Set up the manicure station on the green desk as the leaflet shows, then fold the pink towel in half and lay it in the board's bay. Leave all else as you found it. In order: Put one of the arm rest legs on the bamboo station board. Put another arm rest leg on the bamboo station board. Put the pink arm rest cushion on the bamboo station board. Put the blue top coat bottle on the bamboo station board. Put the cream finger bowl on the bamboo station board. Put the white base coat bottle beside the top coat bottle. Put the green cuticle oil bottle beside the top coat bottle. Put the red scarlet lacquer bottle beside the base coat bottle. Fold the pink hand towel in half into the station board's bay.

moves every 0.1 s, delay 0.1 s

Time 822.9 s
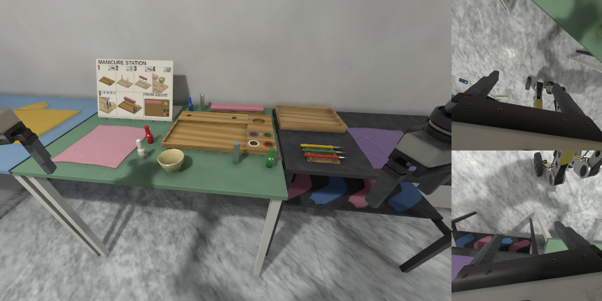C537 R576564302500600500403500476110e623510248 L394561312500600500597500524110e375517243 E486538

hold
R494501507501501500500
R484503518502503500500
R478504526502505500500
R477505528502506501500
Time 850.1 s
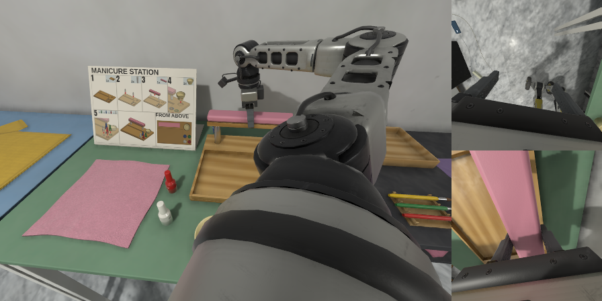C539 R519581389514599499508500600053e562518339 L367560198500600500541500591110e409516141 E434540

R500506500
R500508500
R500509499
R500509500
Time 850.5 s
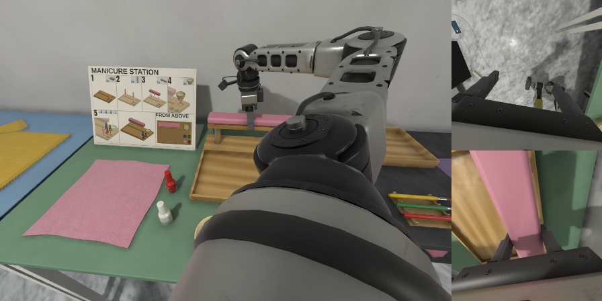C539 R520584389514599499508500600053e562518339 L367560198500600500541500591110e409516141 E434540

R500508500
R500506500
hold
hold
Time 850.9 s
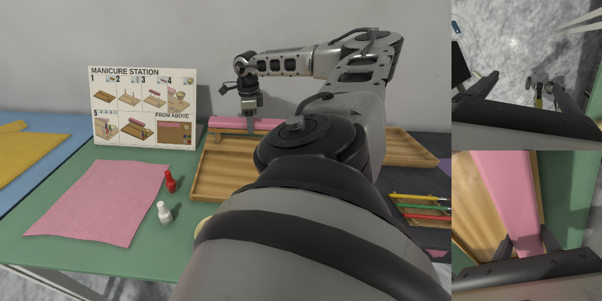C539 R520588389514599499509500600053e562518340 L367560198500600500541500591110e409516141 E434540

hold
R500500500500501500525
hold
hold
hold
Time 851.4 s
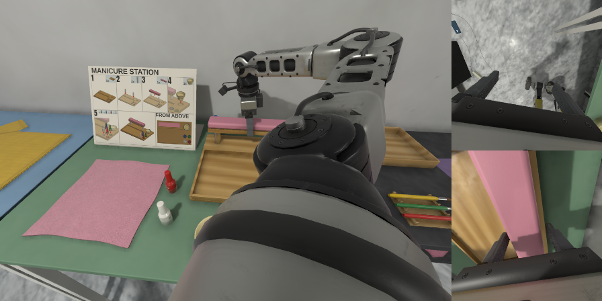C539 R520588389514599499509500600078e562518340 L367560198500600500541500591110e409516141 E434540

R500493500
R500479500
R493470506500501502468
R480469516501504506500
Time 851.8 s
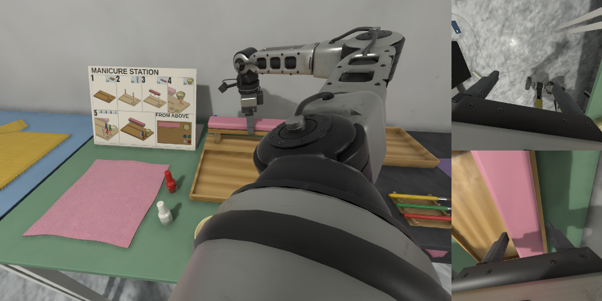C539 R519583389514599499509500600078e562518339 L367560198500600500541500591110e409516141 E434540

R468477527501507510500
R461488534502508513500
R458498537503509514500
R457505538503509514500
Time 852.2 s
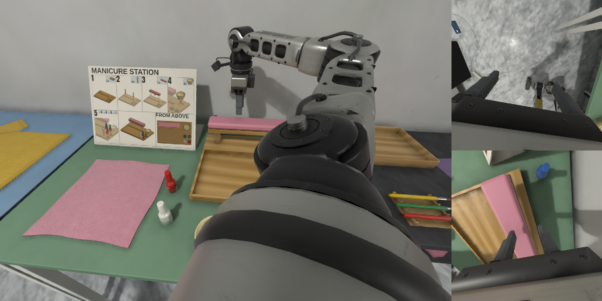C539 R507573400500600500518500598046e554522345 L367560198500600500541500591110e409516141 E434540

R459514537504509513500
R462523534505509512500
R471528527504507510500
R483528516503504506500
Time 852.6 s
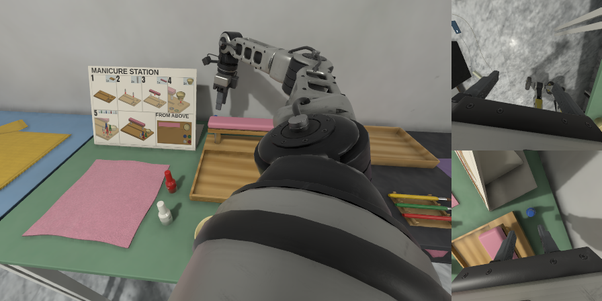C539 R490579415481598505531501595046e539530351 L367560198500600500541500591110e409516141 E434540

R493521508
R498510503
hold
hold
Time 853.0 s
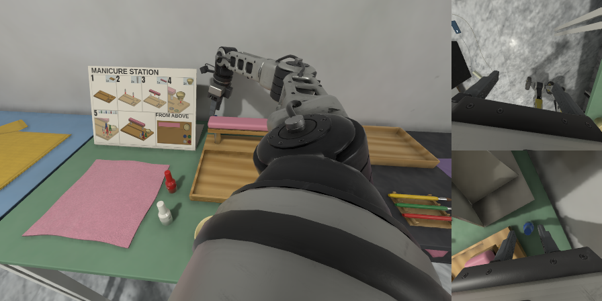C539 R485587419476597508534501594046e535533352 L367560198500600500541500591110e409516141 E434540

hold
R500503501502500505500
R499506501504500510500
R500511500504500510500
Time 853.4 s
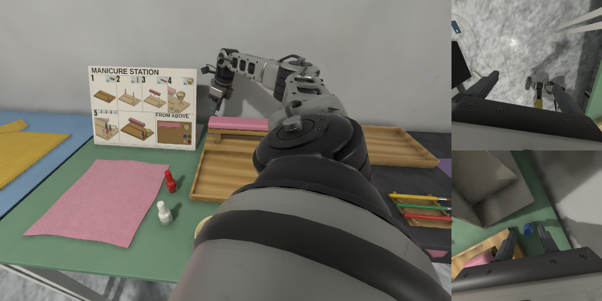C539 R485588420471595510534500594046e536533352 L367561198500600500541500591110e409516141 E434540

R500517500503500507500
R500521500
R500521500500500501500
R500513500
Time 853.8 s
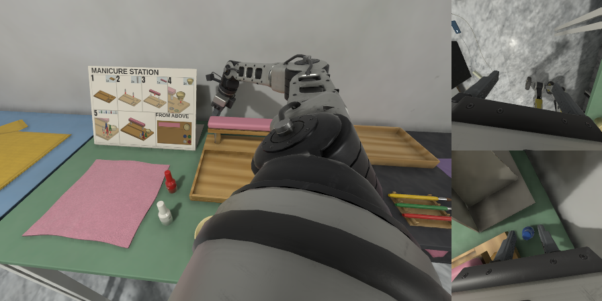C539 R485596420463592514534500594046e541532351 L367560198500600500541500591110e409516141 E434540

hold
hold
R500500500500500500460
R500500500500500500460
R500500500500500500462
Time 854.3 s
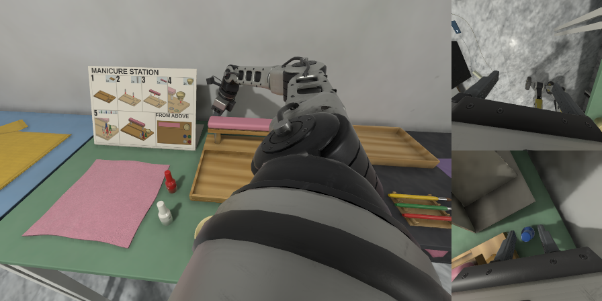C539 R485598419463592513534500594038e540533351 L367560198500600500541500591110e409516141 E434540

hold
R500498500
R500485500
R500470500
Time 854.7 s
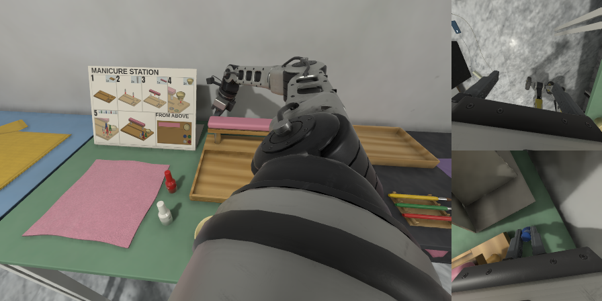C539 R485597419463592513534500594017e540533351 L367560198500600500541500591110e409516141 E434540

R498458496
R496451493
R492450486
R488453479
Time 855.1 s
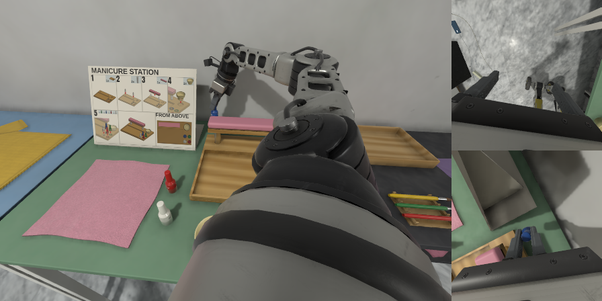C539 R483578417463592514534500594017e543529350 L367560198500600500541500591110e409516141 E434540

R483460472
R480467466
R476476460
R474484456
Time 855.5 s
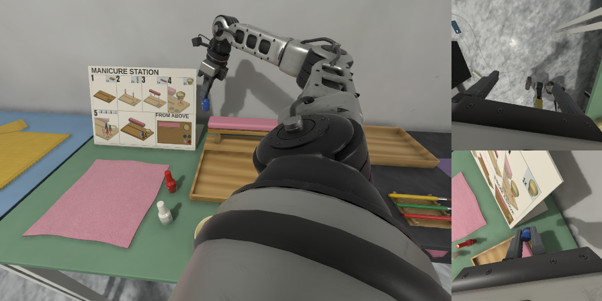C539 R476562404463592514535499594017e547525348 L367560198500600500541500591110e409516141 E434540

R473492454
R473498454
R473504454
R473509454
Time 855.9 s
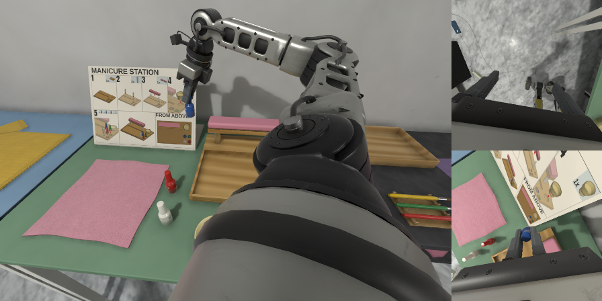C539 R464559384463592514535499594017e549524348 L367560198500600500541500591110e409516141 E434540

R473513454
R474515455
R475518457
R477521460
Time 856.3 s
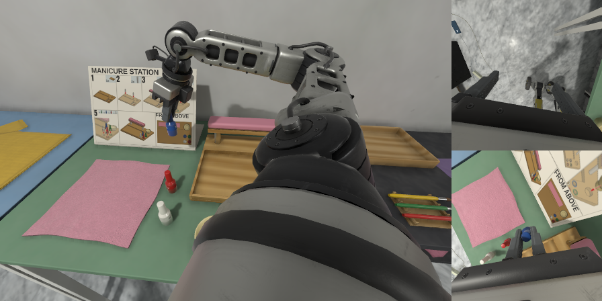C539 R453565365463592514534500594017e545527350 L367560198500600500541500591110e409516141 E434540

R482522469e485507505 Le501500500
R488519480
R494509490
hold
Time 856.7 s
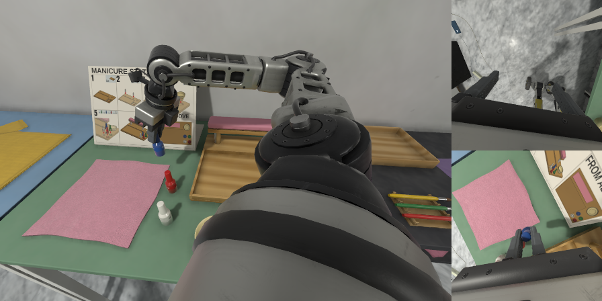C539 R446574353463592514534500594017e538531352 L367561198500600500541500591110e409516141 E434540

hold
R500500500
B500500499
B500500492
B499500479
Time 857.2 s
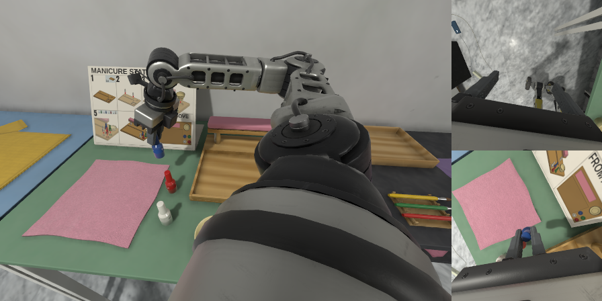C539 R446574352463592513534500594017e538531352 L367561198500600500541500591110e410516141 E434540

R501500501 L500500501 B499500464
R502500501 B499500451
L500500502 B499500440
R501500500 B498500433
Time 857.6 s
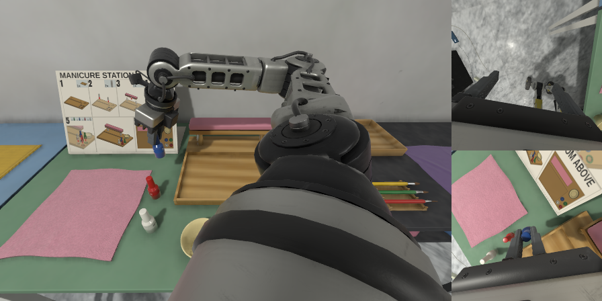C539 R446574353463592513534500594017e535531352 L367561199500600500541500591110e411516139 E434540

B498500429
B498500428
B498500430
B498500436
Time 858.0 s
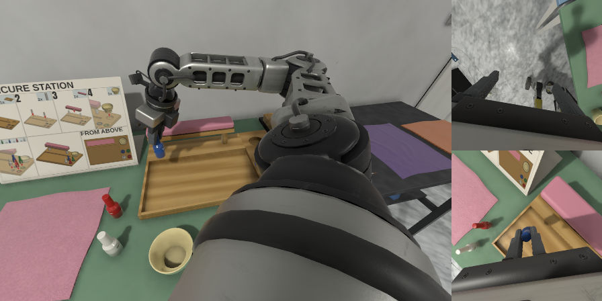C539 R447574353463592513534500594017e535530352 L367561199500600500541500591110e411516139 E434540

B499500445
B499500457
R499500500 B499500471
L500500499 B500500486
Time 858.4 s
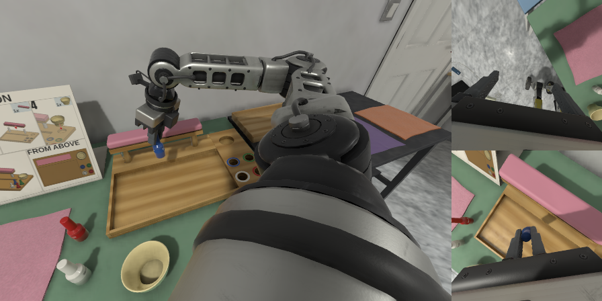C539 R447574353463592513534500594017e537530352 L367561199500600500541500591110e410516140 E434540

R498500499 L500500498 B500500494
R498500499 B501500491
B501500482
R501499501 B502500472
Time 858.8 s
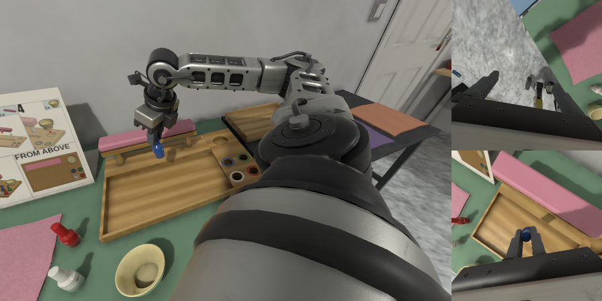C539 R446574352463592514534500594017e537531352 L367561198500600500541500591110e410516141 E434540

L500500501 B502500463
R501500500 L500500501 B502500455
B503500447
B504500441
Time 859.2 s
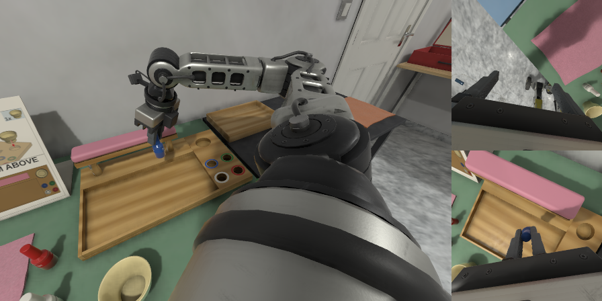C539 R446574353463592513534500594017e536531352 L367561199500600500541500591110e411516139 E434540

R500500501 L500500501 B504500435
B504500430
B504500425
R501500500 B504500422
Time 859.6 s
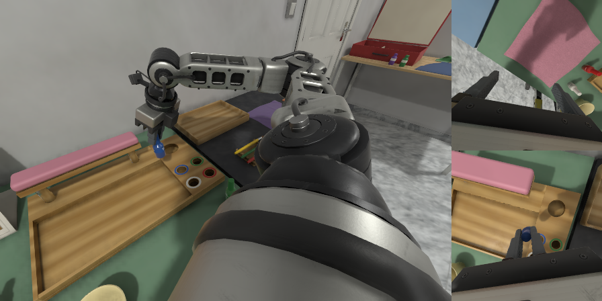C539 R446574353463592513534500594017e535531352 L367560199500600500541500591110e412516139 E434540

B504499420
L500500500 B505499419
B505500418
B504500419
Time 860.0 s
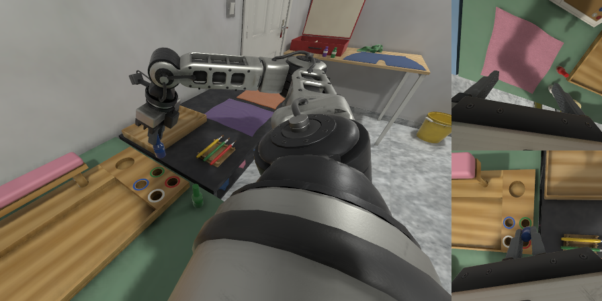C539 R447574353463592513534500594017e535530352 L367560199500600500541500591110e412516138 E434540

B504500421
B504500424
B504500427
B504499432
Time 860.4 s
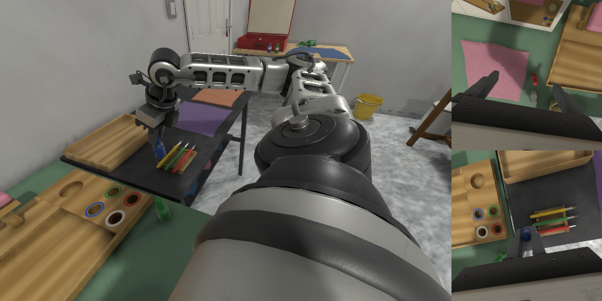C539 R447574353463592513534500594017e535530352 L367561199500600500541500591110e412516139 E434540

B504499438
B503500445
L500500499 B503500452
R499499499 B502500459
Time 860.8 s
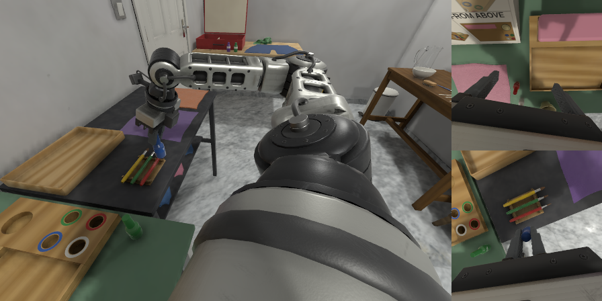C539 R447574353463592513534500594017e536530352 L367561199500600500541500591110e411516140 E434540

B502500467
B501500476
L500500499 B501500485
R499500499 L500500498
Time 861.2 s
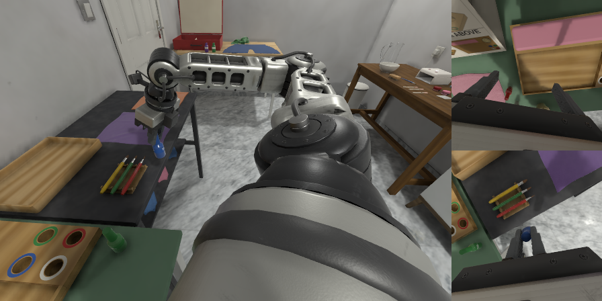C539 R446574353463592513534500594017e538531352 L367561199500600500541500591110e410516141 E434540

hold
hold
hold
hold
E505500
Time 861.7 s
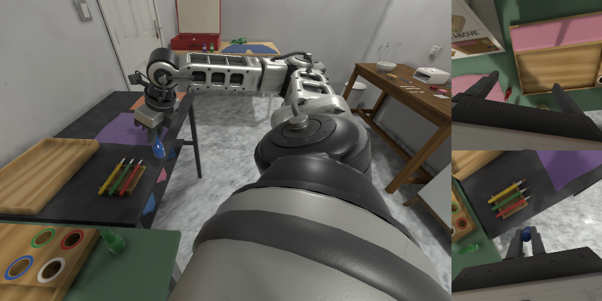C539 R446574352463592513534500594017e538531352 L367561198500600500541500591110e409516141 E434540

E522502
E549504
E580506
E609508
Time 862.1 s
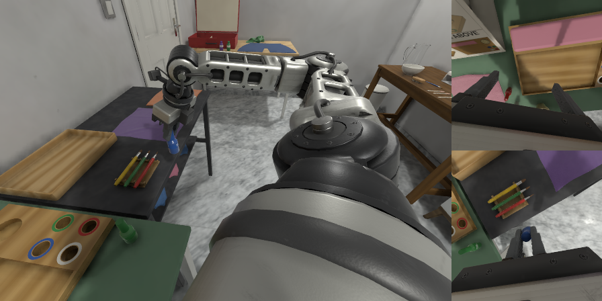C540 R468573359466592519550500587017e558530343 L363560221500600500556500583110e396516157 E444541

E633510
E650512
E661513
E664513
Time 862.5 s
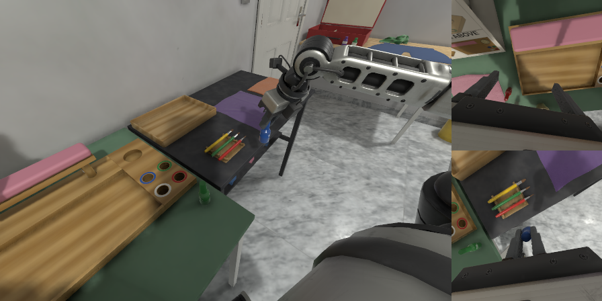C542 R537573357480592534586500550017e608530298 L378559290500600500590500544110e374515219 E474543

E659512
E647511
E627510
E601508
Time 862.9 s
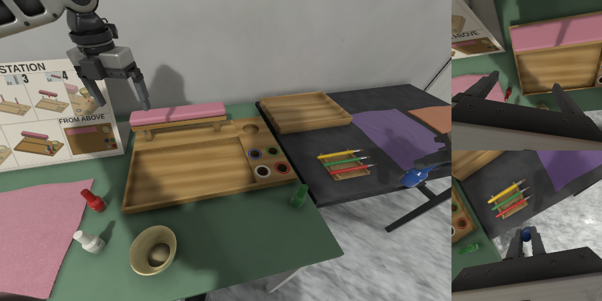C546 R614571297509592538598500478017e625528206 L451558356500600500596500471110e400513306 E517547

E571506
hold
hold
hold
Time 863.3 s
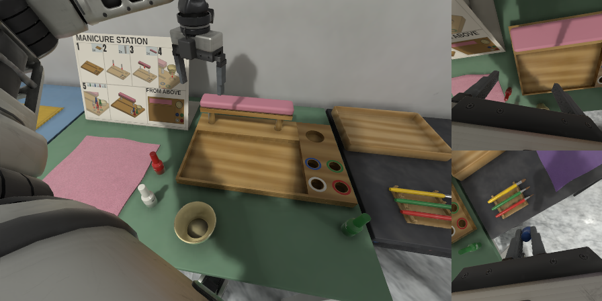C547 R627571268517592535590500456017e616528177 L482558364500600500586500450110e421513327 E531548

hold
hold
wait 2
L499504485497497502500
L498507469493494504500
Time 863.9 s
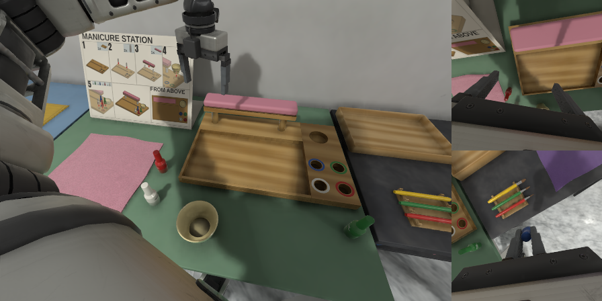C547 R627571267518592535589500455017e616528176 L484558363500600500586500449110e422513328 E531548

L497510456490492505500
L497513449489490505500
L497515445488489505500
L498515445487489505500e493503497
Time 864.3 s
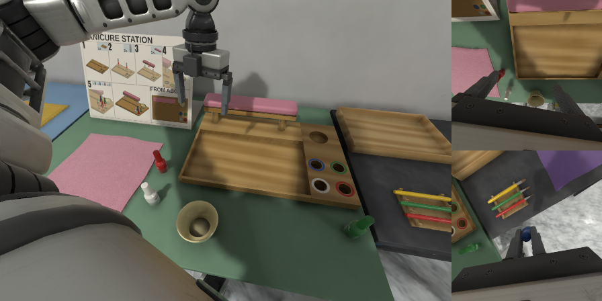C547 R627571267518592535589500455017e616528176 L482564340493598482593500463110e418516327 E531548

L498515445486489505500
L498516445486490504500
L499518445487490503500
L499519446487489503500
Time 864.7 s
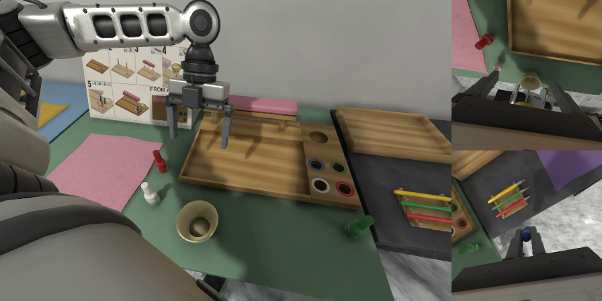C547 R627571267518592535589500455017e616528176 L482570320491593465597500475110e416517326 E531548

L499520447487489502500
L500522449487490501500
L500526452487491501500
L500529457488492501500e497512499
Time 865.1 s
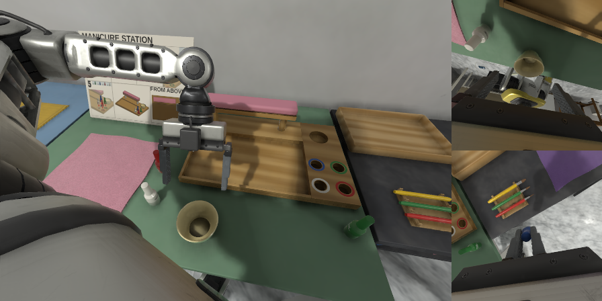C547 R627571267518592535589500455017e616528176 L482579297495585447600500490110e413523325 E531548

L500528470492494500500
L500524483496496500500
L500515493
hold
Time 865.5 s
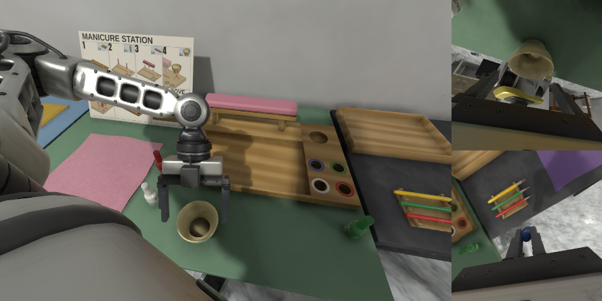C547 R627571267518592535589500455017e616528176 L481590286498579438600501498110e413528325 E531548

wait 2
L500500500
L500501500
L501509500
L501518500499500499500
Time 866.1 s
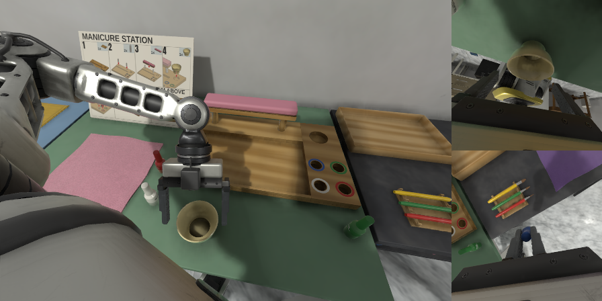C547 R627571267518592535589500455017e616528176 L482591286499579439600500498110e413529325 E531548

L501521500
L500517500
L500510500
hold
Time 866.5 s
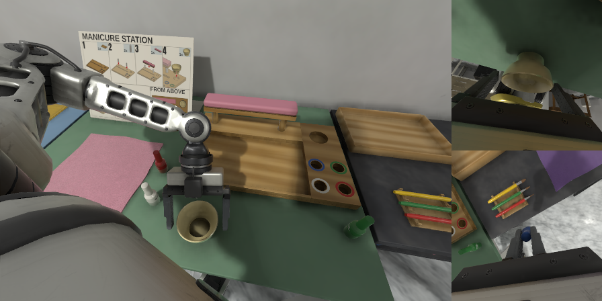C547 R627571267518592535589500455017e616528176 L482599286499578438600499498110e414532326 E531548

hold
L500500500501500500460
L500500500501500500460
L500500500500500500460
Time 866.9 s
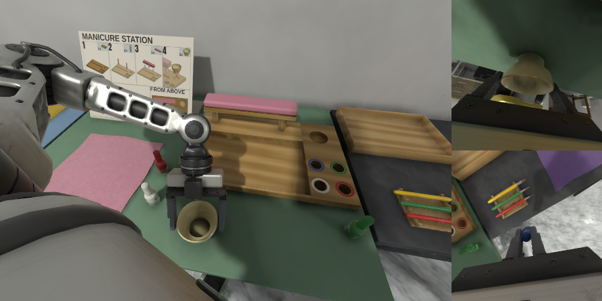C547 R627571267518592535589500455017e616528176 L482600286499579438600499498090e414532326 E531548

L500500500500500500490
L500497500500500500490
L501484501500500500490
L502470502500502500500
L506465506500509500500
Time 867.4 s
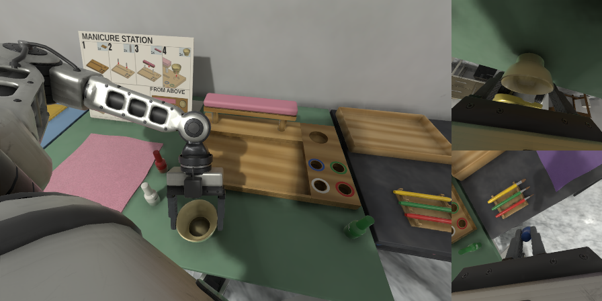C547 R627571267518592535589500455017e616528176 L482597286499579438600499498089e414531325 E531548

L511466510499516500500e525486514
L514472513499519500500e534487517
L515479513500519500500e536490514
L514484513500519500500e535492512
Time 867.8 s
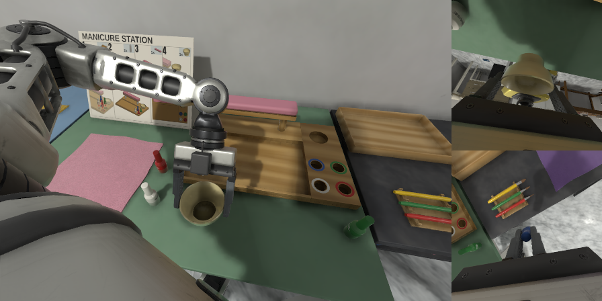C547 R627571267518592535589500455017e615528176 L486583290487579440598499479089e422526330 E531548

L514486514500519500500
L515488514500519500500
L515489514500519500500
L514490515500519500500
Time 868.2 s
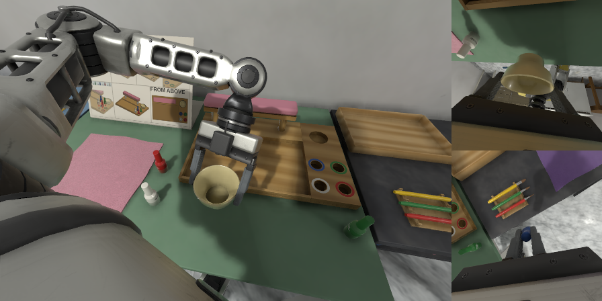C547 R627571267518592535589500455017e616528176 L492576296471579446587499452089e438522334 E531548

L514491515500519500500
L515492515501519500500e534489500
L515492515501520500500e532482498
L515493515500519500500e532477495
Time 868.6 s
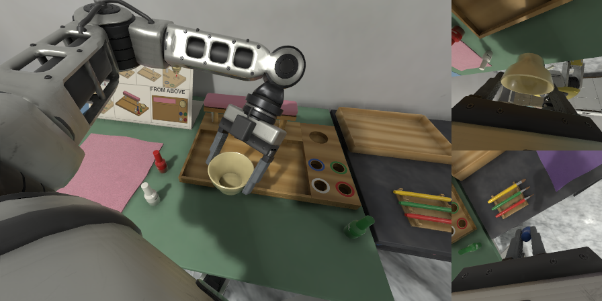C547 R627571267518592535589500455017e616528176 L500572303454579458567500426089e455517335 E531548

L515494515500519500500e530476493
L516493515500519500500e531475490
L516494515501519500500e530476488
L516495516501519500500e528478487
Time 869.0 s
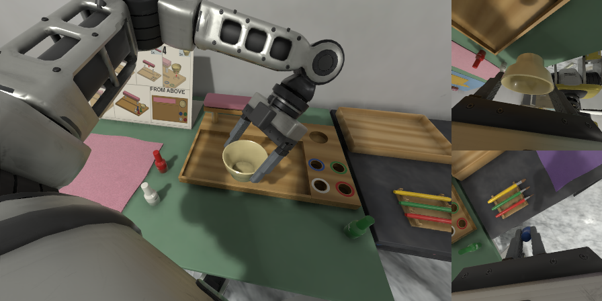C547 R627571267518592535589500455017e616528176 L505569309445578471546499411089e466509332 E531548

L516495516500520500500e527479485
L516495516500520499500e525482485
L517495516500519499500e521491488
L517496516500519500500e519496490
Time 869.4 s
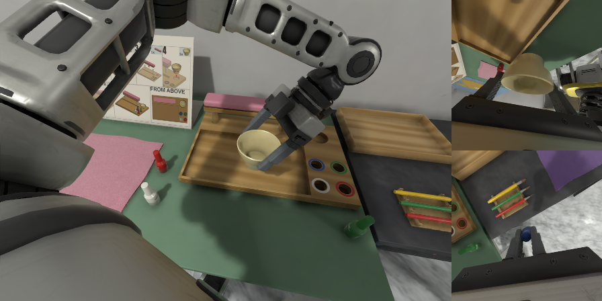C547 R627571267518592535589500455017e616528176 L512567316439578488518499402089e477501326 E531548

L517497515500519500500e519492487
L517496516501519500500e517493488
L517496516501519500500e514497491
L517498516500520500500e512500493
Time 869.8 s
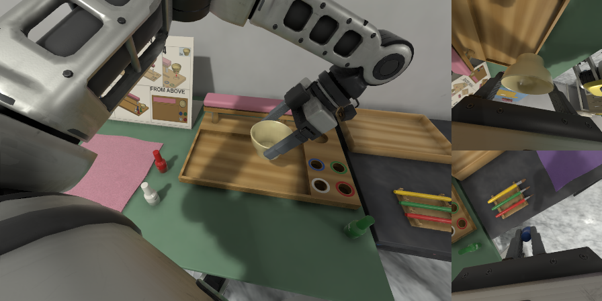C547 R627571267518592535589500455017e616528176 L520565323438578506490500401089e486498321 E531548

L518498515500520500500e511500493
L519498515500519500500e510500493
L519498516500519499500
L518499516500519499500
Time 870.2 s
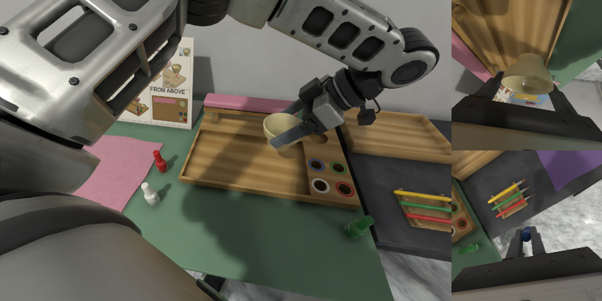C547 R627571267518592535589500455017e616528176 L528565330442578523462499408089e491498318 E531548

L518499515500519500500
L519500515500519500500
L519500515501520500500
L519500515501520500500
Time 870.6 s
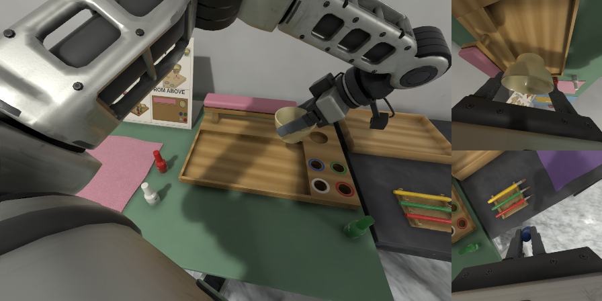C547 R627571267518592535589500455017e615528176 L536564337452579538437499422089e493499317 E531548

L520500514500519500500
L520501514500519500500
L519502515500519499500
L519502515500519499500
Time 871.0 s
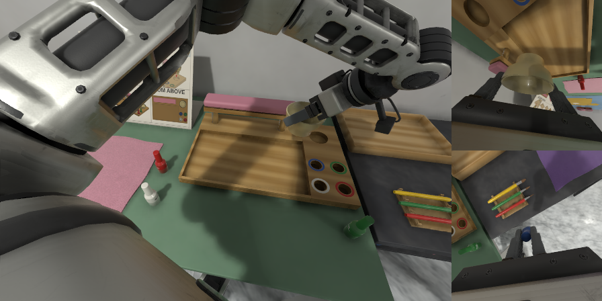C547 R627571267518592535589500455017e615528176 L544565343465578551417499444089e495500316 E531548

L520502514500519500500
L520503513500519500500
L520504513500519500500
L520504514500519500500
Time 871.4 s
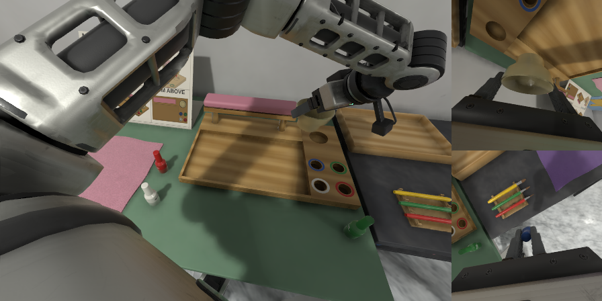C547 R627571267518592535589500455017e615528176 L553566349481579559405499470089e494502317 E531548

L520505514500519499500
L520506513500520499500
L520507512500520500500e498505503
L520509512500519500500e499507503
